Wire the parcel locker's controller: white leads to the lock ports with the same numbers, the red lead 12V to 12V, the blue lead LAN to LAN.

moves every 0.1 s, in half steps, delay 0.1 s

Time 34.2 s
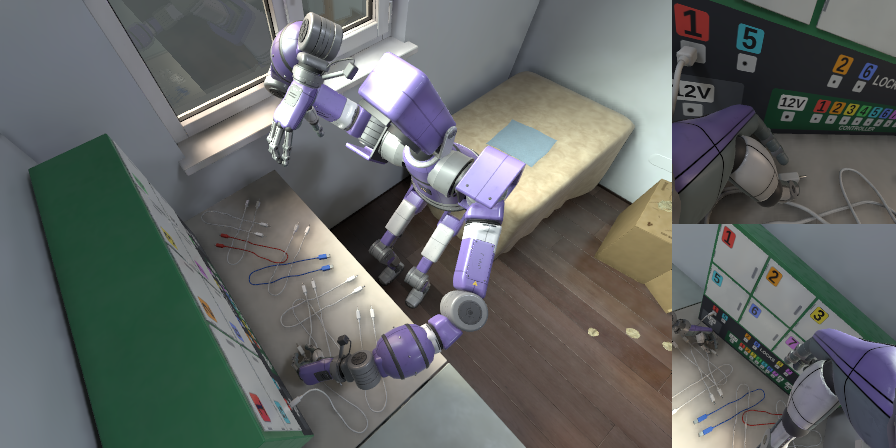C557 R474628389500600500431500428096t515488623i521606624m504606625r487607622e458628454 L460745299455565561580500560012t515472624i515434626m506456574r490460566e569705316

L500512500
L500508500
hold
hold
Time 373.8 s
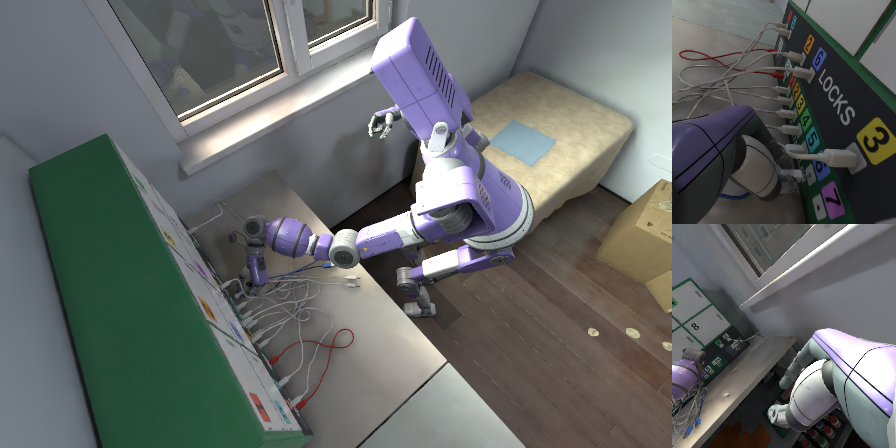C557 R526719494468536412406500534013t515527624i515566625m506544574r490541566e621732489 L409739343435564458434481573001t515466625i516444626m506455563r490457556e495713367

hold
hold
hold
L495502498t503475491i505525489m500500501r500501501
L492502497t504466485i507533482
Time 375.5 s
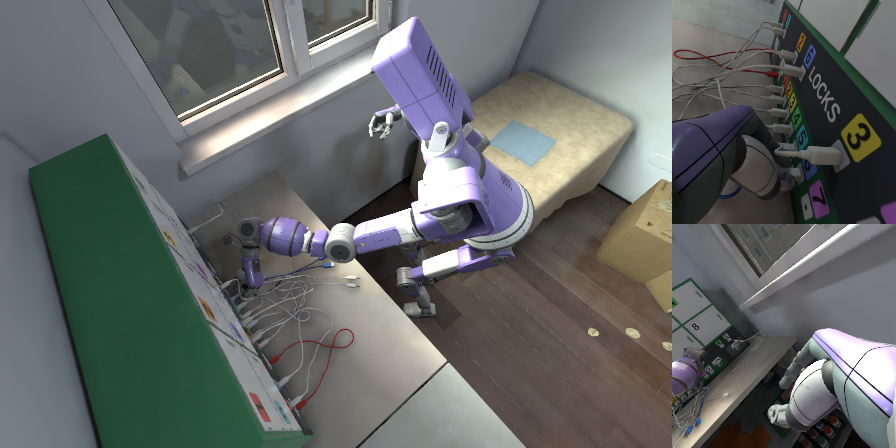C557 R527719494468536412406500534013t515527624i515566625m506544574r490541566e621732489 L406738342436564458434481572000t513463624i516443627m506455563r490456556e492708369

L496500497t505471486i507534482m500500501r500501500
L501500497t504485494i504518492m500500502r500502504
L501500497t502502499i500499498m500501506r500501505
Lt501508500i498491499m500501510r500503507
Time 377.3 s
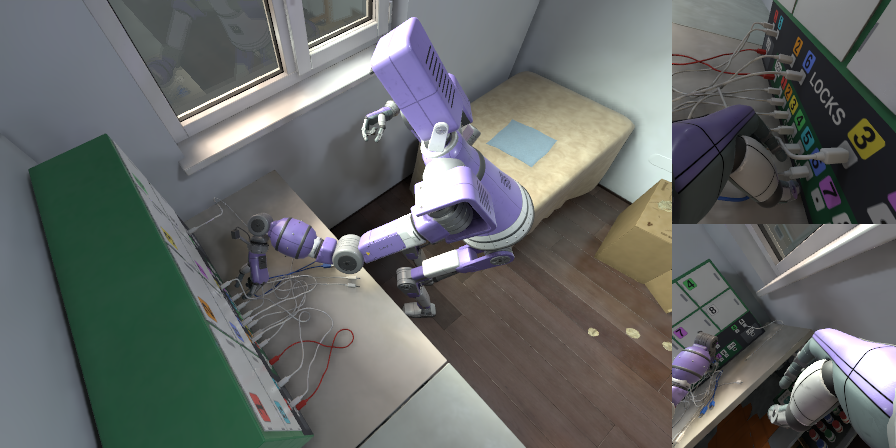C557 R519716486488540409401500513013t515527624i515566625m506544574r490541566e610731507 L411735346429564470447481583015t515473624i514429626m507457574r490460566e500720361

R453484456509462500500 L513490512498536501500e534528451
R453484456507464501500 L513492512498536501500
R453482456507464501500 L510492511499538498500
R453482456508464503500 L509492509499538498500i500501500
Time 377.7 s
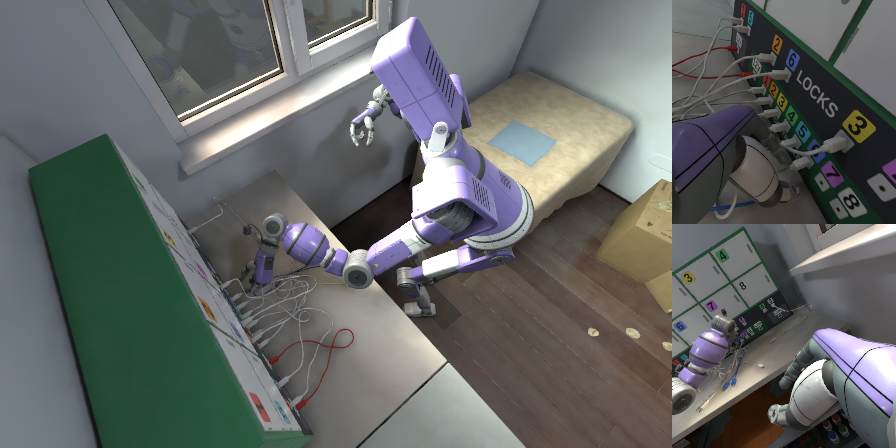C557 R510713477513545412401500486013t515527624i515566625m506544574r490541566e591726523 L413733350424564488471482594013t515473624i515433626m507457574r490460566e507726352

R452482455508462503500 L509490509498538501500
R453484456508464503500e389470534 L510492511498536501500
R453484456507464505500 L510492511500536500500
R452482455507464505500 L509492509500538500500
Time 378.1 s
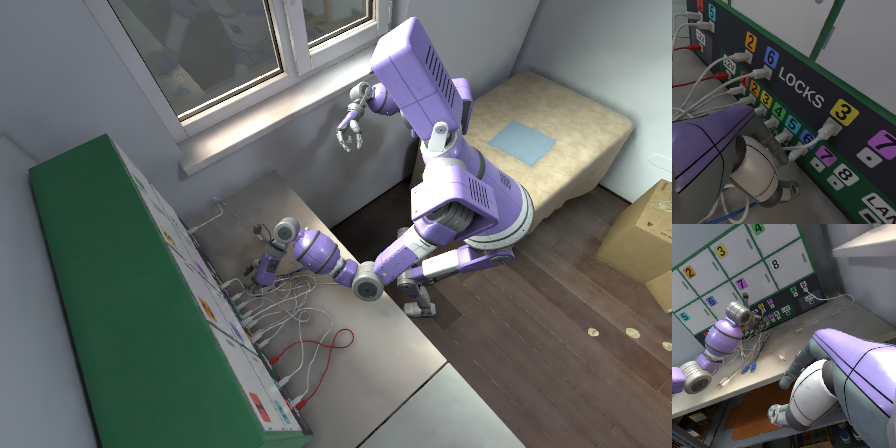C557 R501710468536551421409501459013t515527624i515566625m506544574r490541566e568719531 L415732353424564508497484599012t515473624i515434626m507457574r490460566e513728343

R453482452507464505500 L509492509498538501500e527498452
R455482451507464505500 L510492511498536501500e526494453
R455482451505462506500 L510492511500536500500
R454482454505462506500 L510490511500538500500
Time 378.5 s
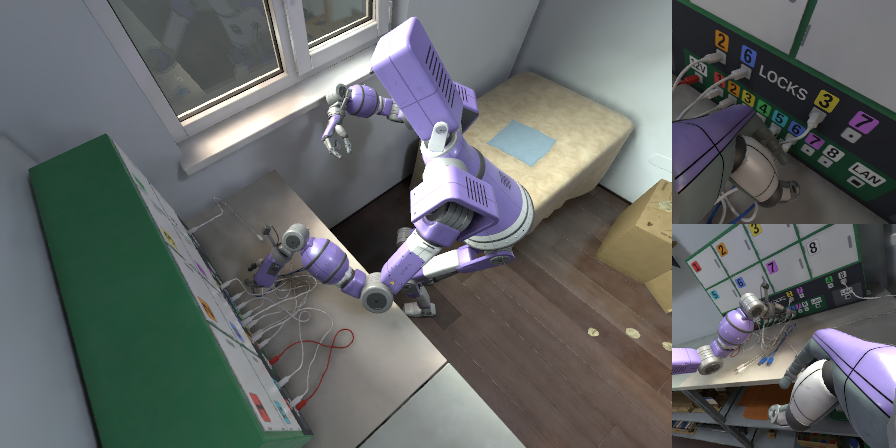C557 R492706459554556437423500436013t515527624i515566625m506544575r490541566e542717524 L417730356428564528524485596012t515473624i515434626m507457574r490460566e519727334

R454484454505464506500 L515488512500538500500
R455484451506464508500 L524480512501536502500
R458484452505464509500 L531478513499530503500
R463484458504468507500 L522482509498518501500
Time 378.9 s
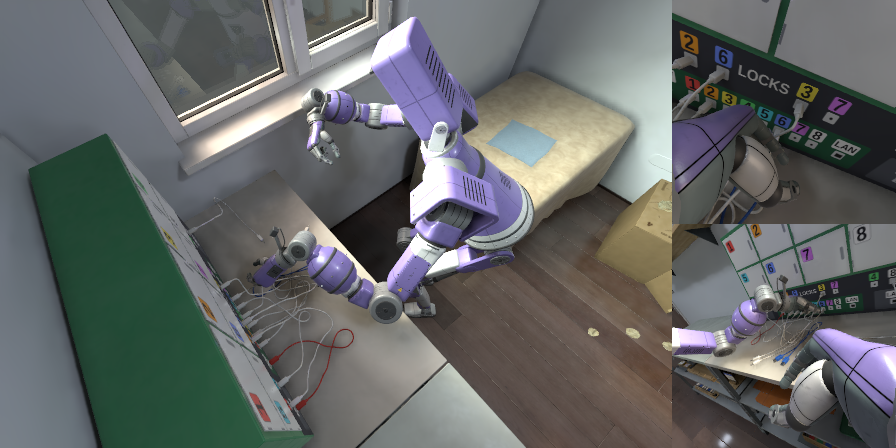C557 R483703449566561455444500417013t515527624i515566625m506544575r490541566e521712511 L422727359438564545548485587012t515473624i515434626m507457574r490460566e524726326

R467486465503472505500e440462452
R473490473503480505500e458462470 L500500500
R480494479502488504500e471470479
R488496486501494502500e485484488
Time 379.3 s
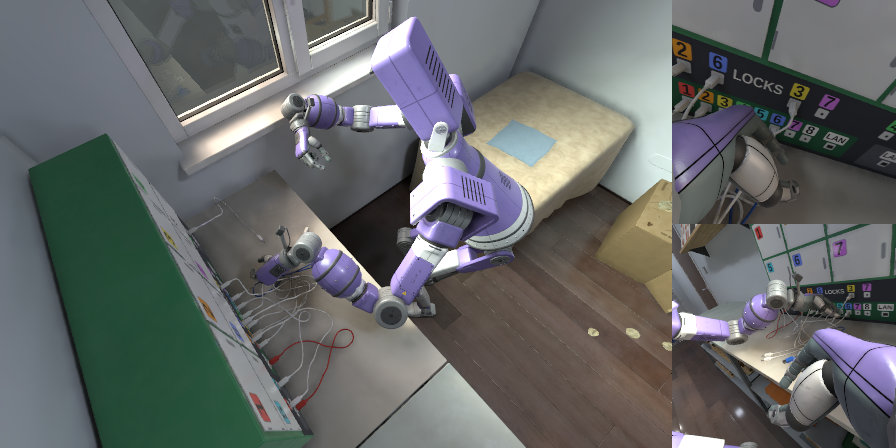C557 R477701444571563468459500409013t515527624i515566625m506544575r490541566e512706505 L424725360440564548552486584012t515473624i515434626m507457574r490460566e525725325

hold
hold
hold
hold
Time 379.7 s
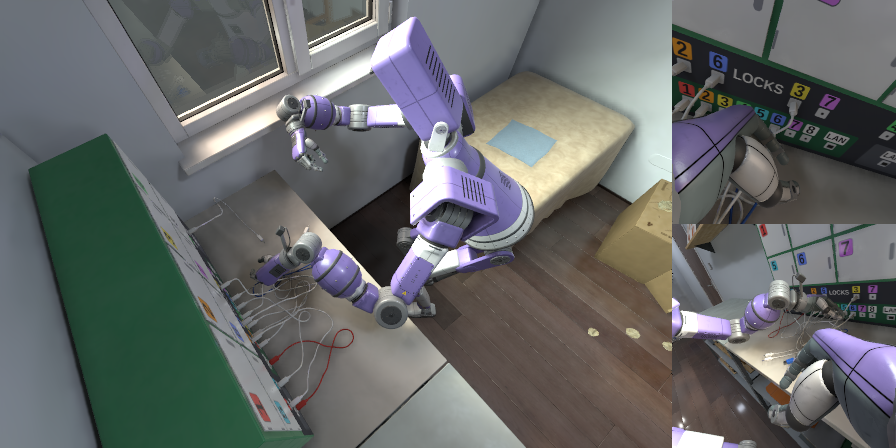C557 R476700442571564471462500408013t515527624i515566625m506544575r490541566e510704503 L424725360440564548552486584012t515473624i515434626m507457574r490460566e525725325

L535478494501508502500e524488468
L571454486500516504500e552476440
L587446473499520507500e572466425
L587450465499524507500
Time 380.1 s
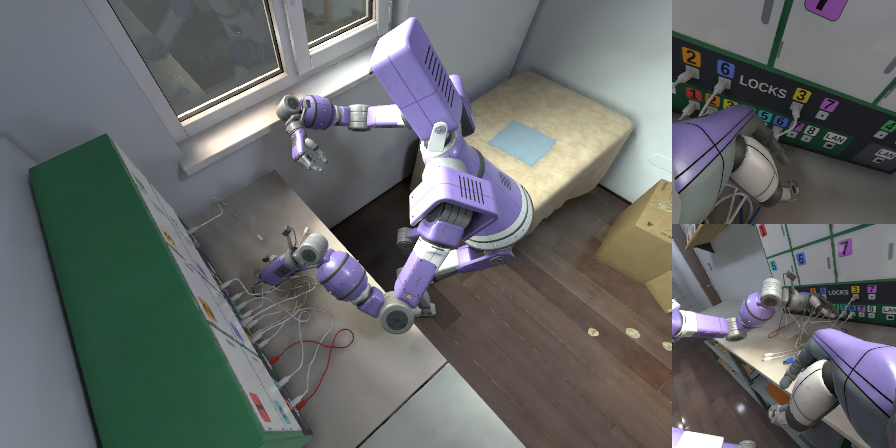C557 R476701442571564471462500408013t515527624i515566625m506544575r490541566e510704503 L431721359442563551557487581012t515473624i515434626m507457574r490460566e530723319

L585460459499528507500
L586464457498530510500
L588472453500530509500e618492476
L588480448500530509500
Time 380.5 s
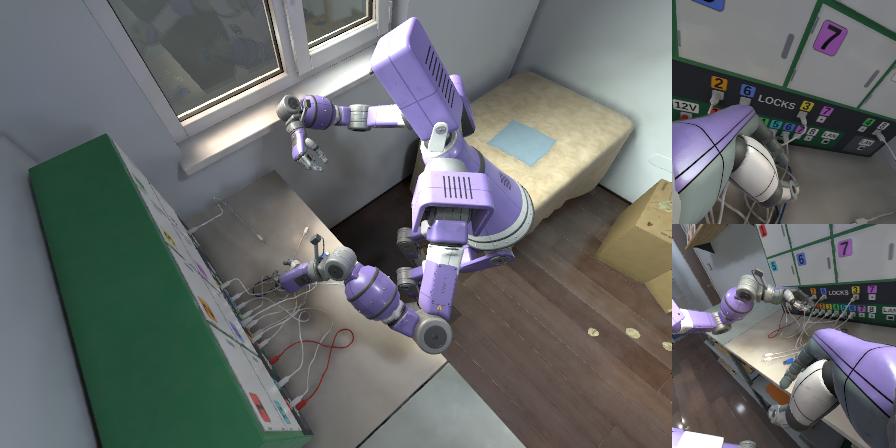C557 R476700442571564470461500408013t515527624i515566625m506544575r490541566e510704503 L452711350449560562573492567012t515473624i515434626m507457574r490460566e557715304

L585490443500528509500
L586498440500528509500
L585502439502524508500
L584504440502522508500
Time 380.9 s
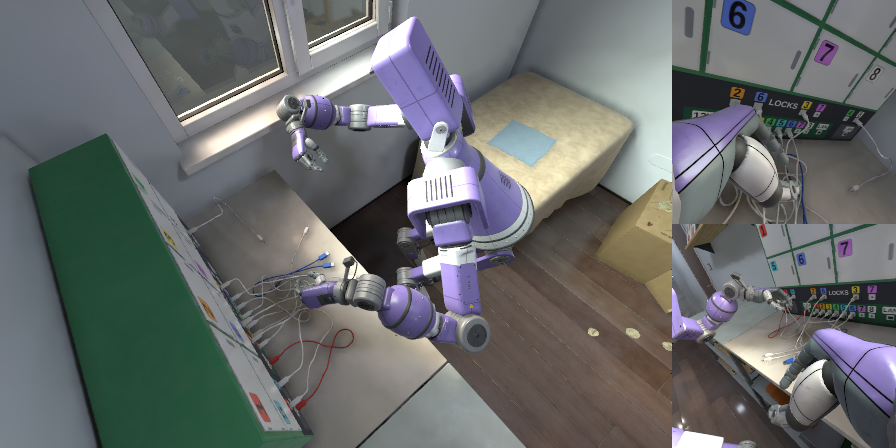C557 R476700442571564470461500408013t515527624i515566625m506544575r490541566e510704503 L468709340458557570584496553012t515473624i515434626m507457574r490460566e574719307

L575506449503518505500
L565506456502514504500
L548504467501508502500
L533504477
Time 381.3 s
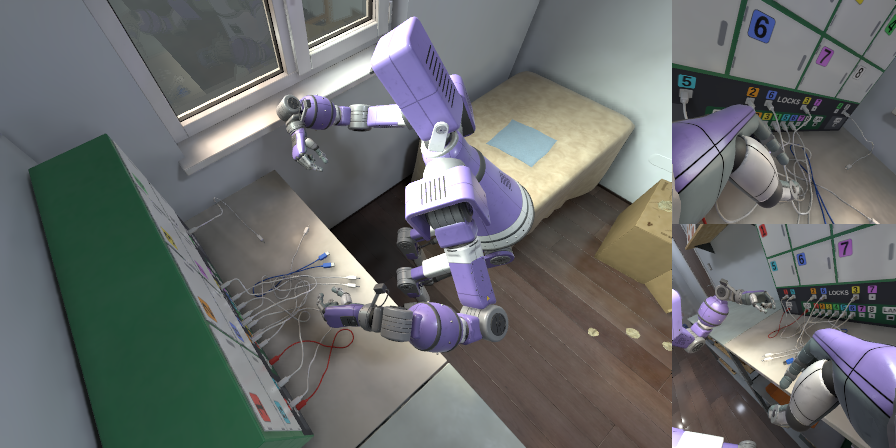C557 R476700442571564470461500408013t515527624i515566625m506544575r490541566e510704503 L485710328465554576591500542012t515473624i515434626m507457574r490460566e588723315

L517504489
hold
L500500500
hold
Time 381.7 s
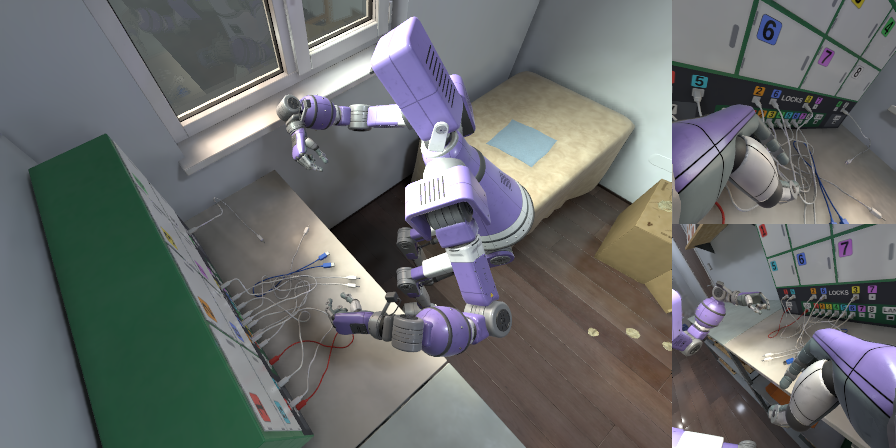C557 R476700442571564471461500408013t515527624i515566625m506544575r490541566e510704503 L488710326465554577591500541012t515473624i515434626m507457574r490460566e590723316

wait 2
B500499502
B501497510
B503495522
B505493534
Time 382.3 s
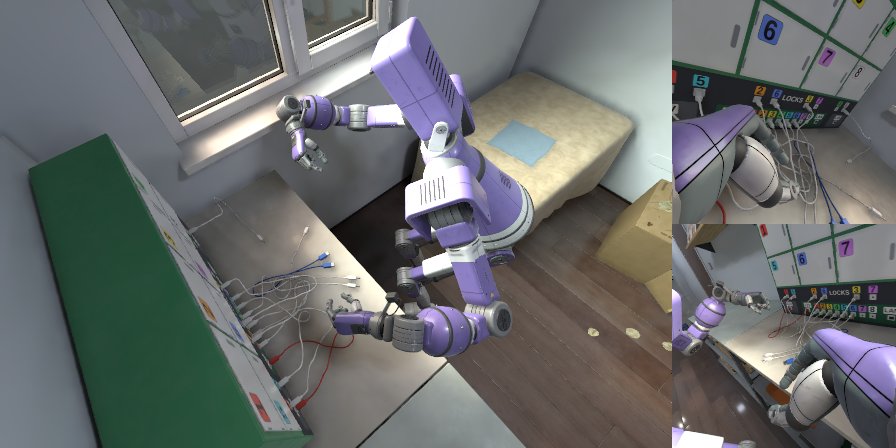C557 R475700440571564472463500407013t515527624i515566625m506544575r490541566e507704502 L490710325464554576590500543012t515473624i515434626m507457574r490460566e592723317

B506491543
B507488553
B508486563
B509485569
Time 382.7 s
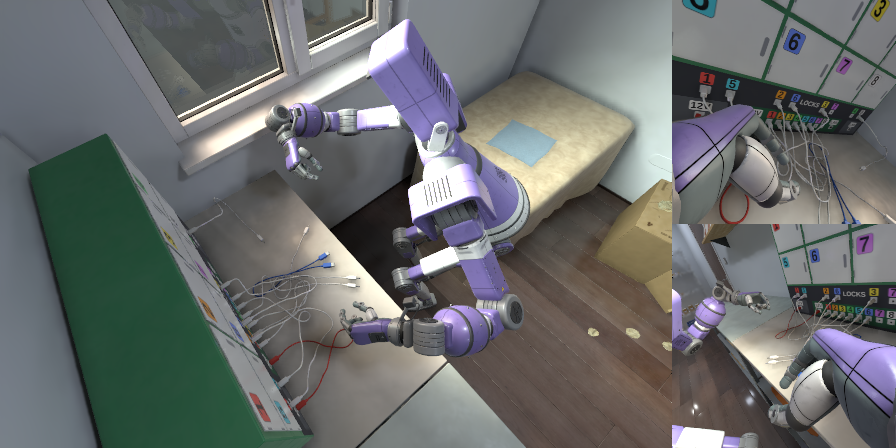C557 R471700431574564480474500403013t515527624i515566625m506544575r490541566e497704496 L499710318456554571585500553012t515473624i515434626m507457574r490460566e601723322

B511484573
B511483578
B512482582
R501500502 B511483581
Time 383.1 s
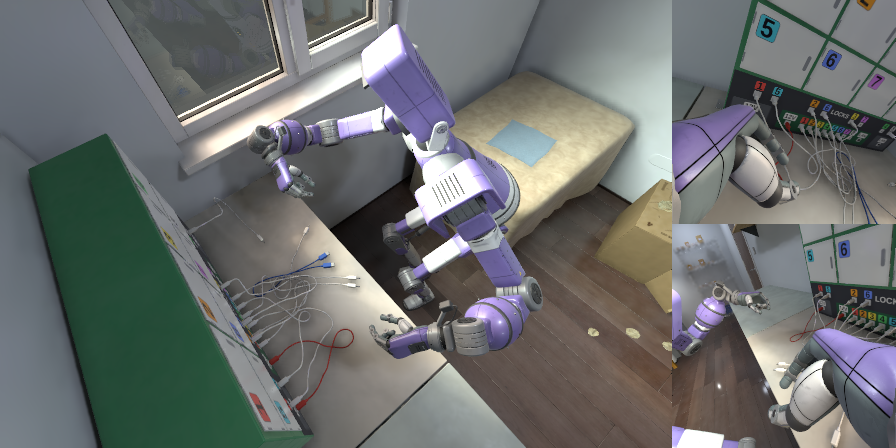C557 R467700413577564497495500400013t515527624i515566625m506544575r490541566e479704482 L518710308441554560572500570012t515473624i515434626m507457574r490460566e617723333

B511483579
B511484576
B510485571
B509486566
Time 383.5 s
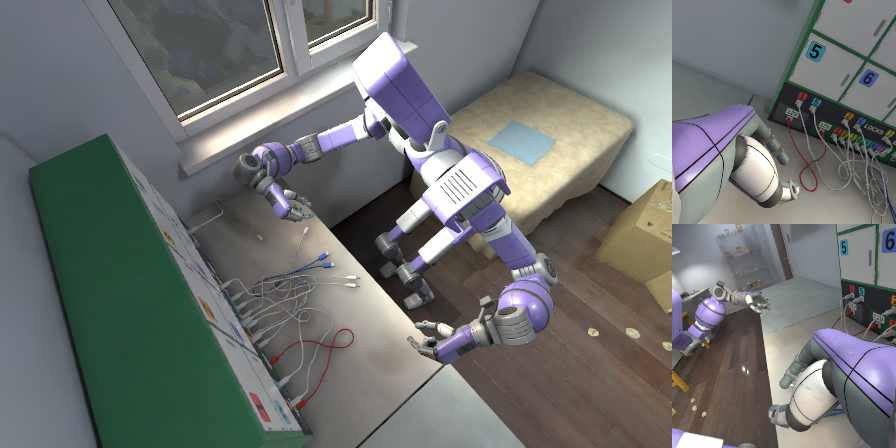C557 R467700390575564517521500402013t515527624i515566625m506544575r490541566e459704457 L544710302428554543551500586012t515473624i515434626m507457574r490460566e634723354

B508487558
B507489549
B505492538
B503494527
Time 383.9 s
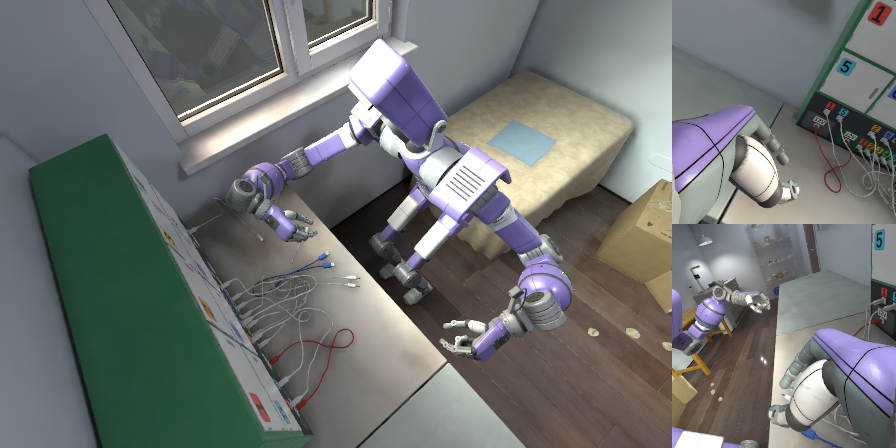C557 R470700376571564529537500407013t515527624i515566625m506544575r490541566e452704443 L560710302422554531536500593012t515473624i515434626m507457574r490460566e640723366

B502497515
hold
hold
hold
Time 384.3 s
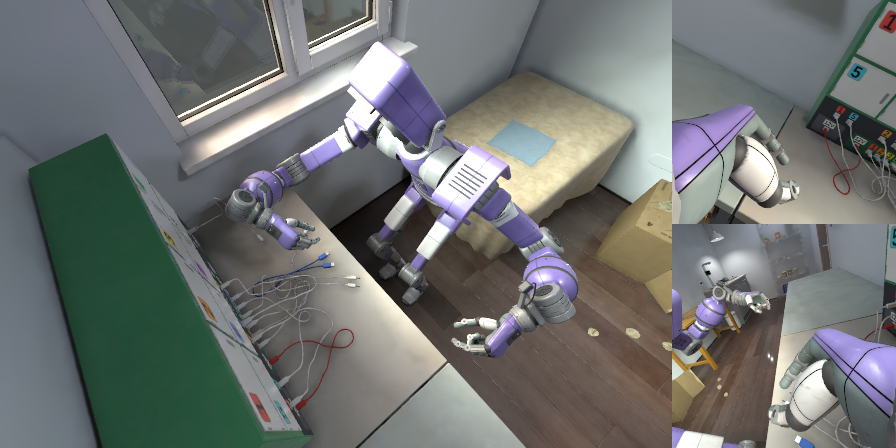C557 R471700373570564531541500409013t515527624i515566625m506544575r490541566e451704440 L564710302421554528533500594012t515473624i515434626m507457574r490460566e641723369

hold
hold
hold
R497512499
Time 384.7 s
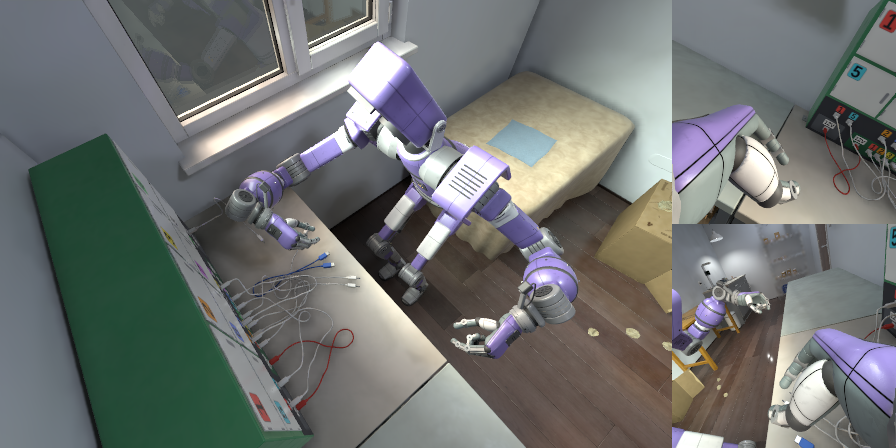C557 R471700373570564531540500409013t515527624i515566625m506544575r490541566e451704440 L564710302421554528533500594012t515473624i515434626m507457574r490460566e641723369

R493526499
R487542500500498500500
R482556500
R478572500500498500500
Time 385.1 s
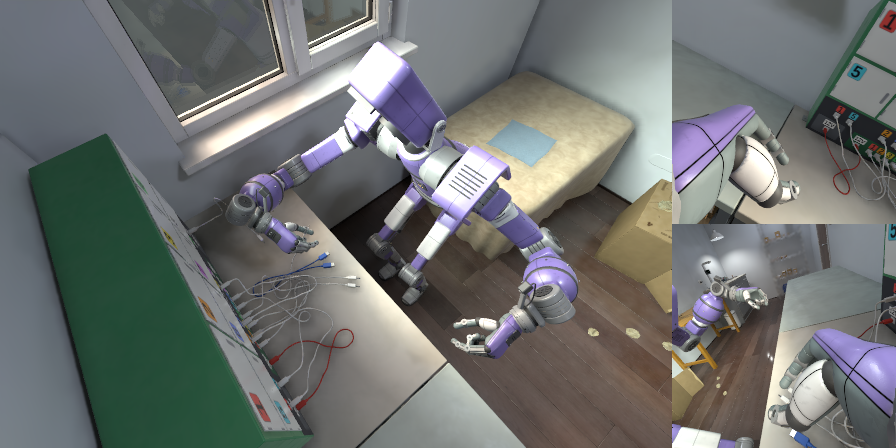C557 R469708373570564532541500409013t515527624i515566625m506544575r490541566e452707440 L564710302421554528533500594012t515473624i515434626m507457574r490460566e641723369

R475584499500496500500
R475588499
R475586499500496500500
R480580501
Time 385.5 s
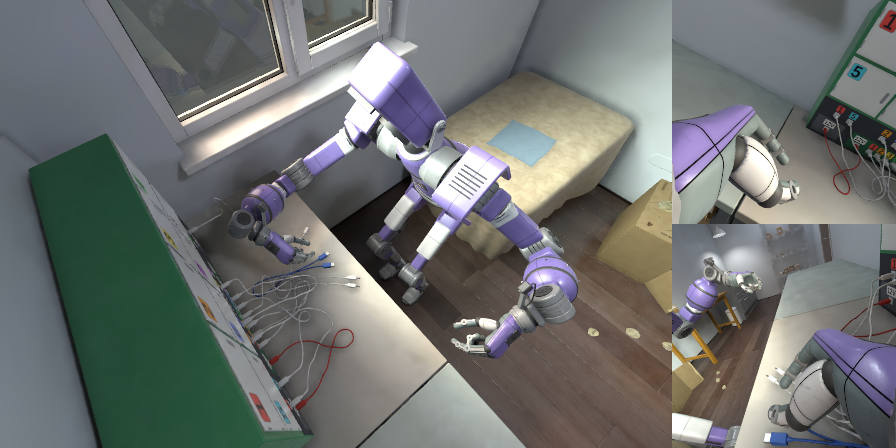C557 R464724373570564533543500410013t515527624i515566625m506544575r490541566e454710440 L564710302421554528533500594012t515473624i515434626m507457574r490460566e641723369

R487566500499498503500
R493550499
R497532499
R500518500
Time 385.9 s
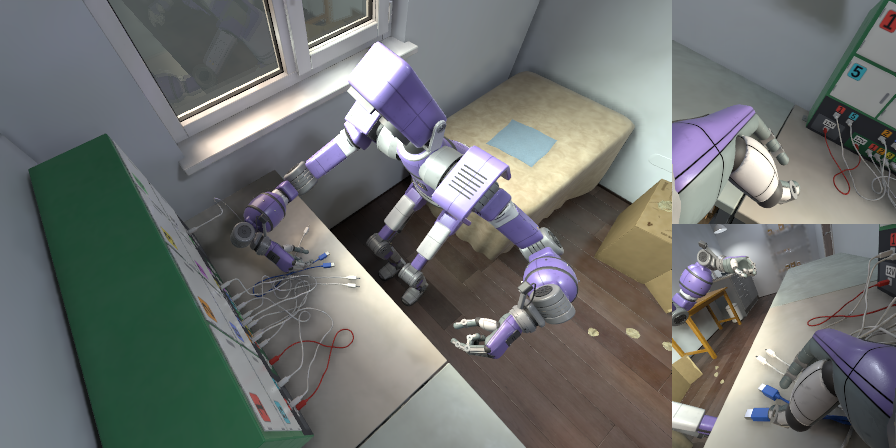C557 R462738373569564534544500410013t515527624i515566625m506544575r490541566e456713437 L564710302421554528533500594012t515473624i515434626m507457574r490460566e641723369

hold
hold
hold
R512504505
R524508512500498500500
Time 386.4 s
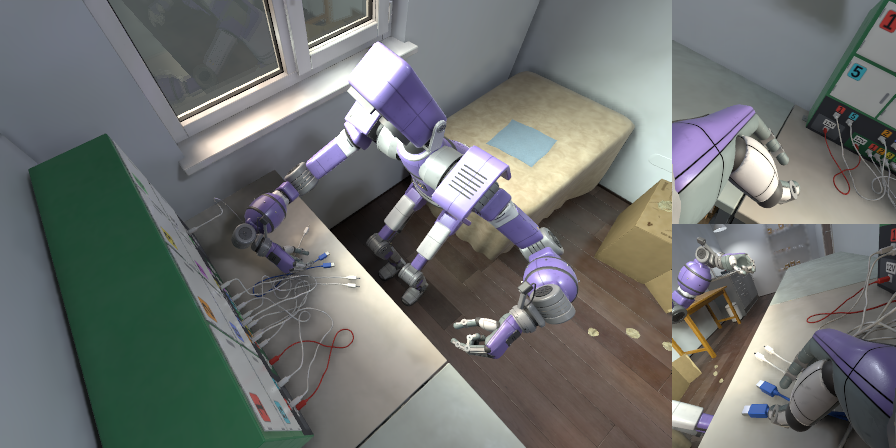C557 R462739373569564534544500410013t515527624i515566625m506544575r490541566e456713438 L564710302421554528533500594012t515473624i515434626m507457574r490460566e641723369

R537516519
R540524522500498500500e507526537
R531528518
R519528511
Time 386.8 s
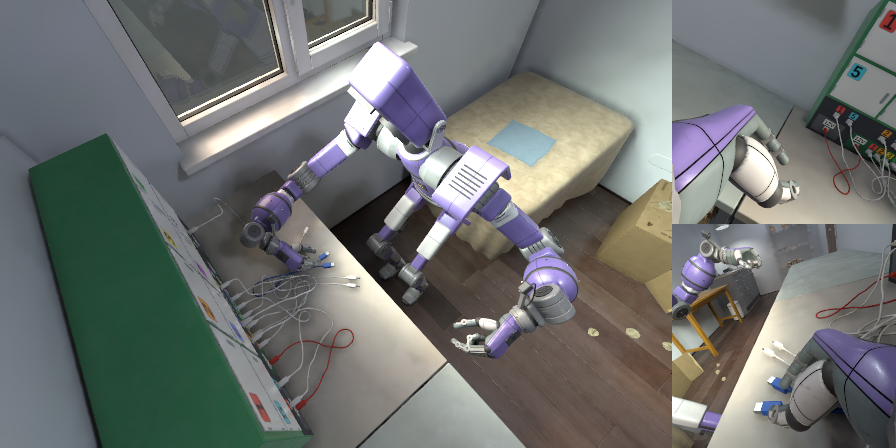C557 R469743377568565535546500411013t515527624i515566625m506544575r490541566e458719445 L564710302421554528533500594012t515473624i515434626m507457574r490460566e641723369

R509524504
R503518501
R500510500
hold
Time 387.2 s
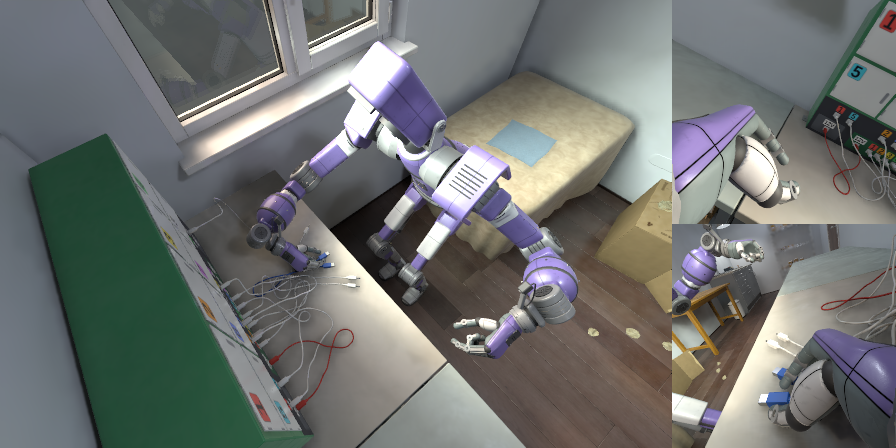C557 R471747378568565535546500411012t515527624i516564625m506544575r490541566e459721446 L564710302421554528533500594012t515473624i515434626m507457574r490460566e641723369

Ri499501501
Ri499501501
Rt500503500i500500501
Rt500505500i501495500
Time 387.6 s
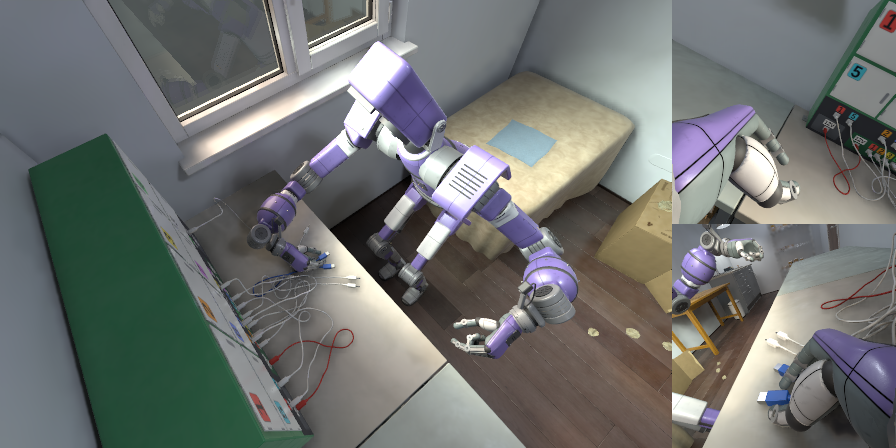C557 R471747378568565535546500411012t515527624i515565626m506544575r490541566e459721446 L564710302421554528533500594012t515473624i515434626m507457574r490460566e641723369

Rt500505500i501493500
Rt500505500i501493500
Rt499504500i500494500
Rt500502500i500496499
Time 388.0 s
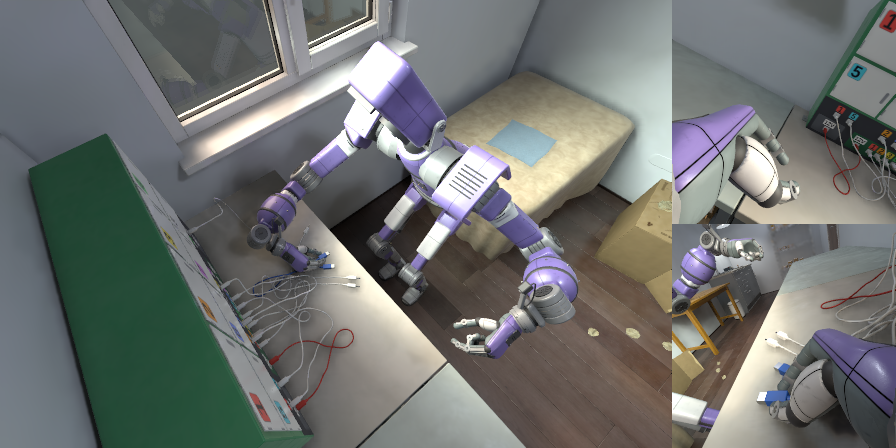C557 R471747378568565535546500411005t515532625i516560626m506544575r490541566e459721446 L564710302421554528533500594012t515473624i515434626m507457574r490460566e641723369

Rt500509498i501489497m500500498r500500499
Rt501515495i503484494m500500497r500500497
Rt501517495i503483494m500500497
Rm500500497r500500497
